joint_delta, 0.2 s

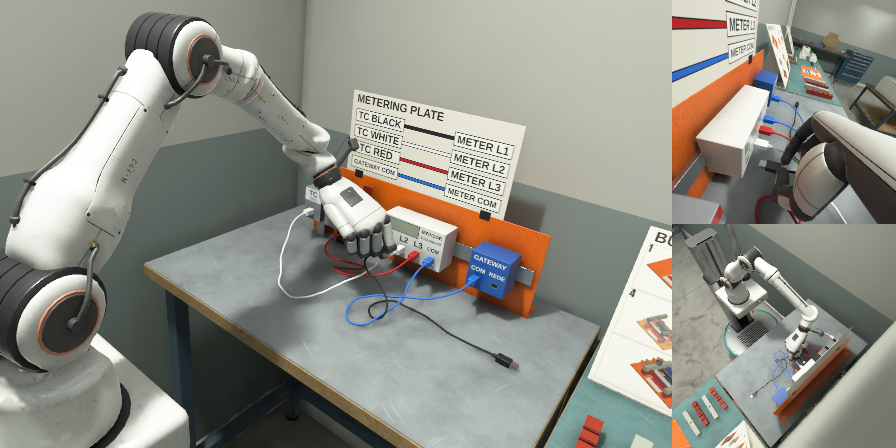R joints -12 36 87 -68 76 122, 733 -25 78, 33 -5 -94, -19 -98 -1, 0, tips 25 51 154, 26 80 157, 9 64 89, -14 61 79, -31 59 72. Torso joints 513. Base. Camera -101 -543 596, 72 55 -42, 63 -77 8

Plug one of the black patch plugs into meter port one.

R498486519500497507499t502505497i501495497m500500500r500500500l501499501 B500500500
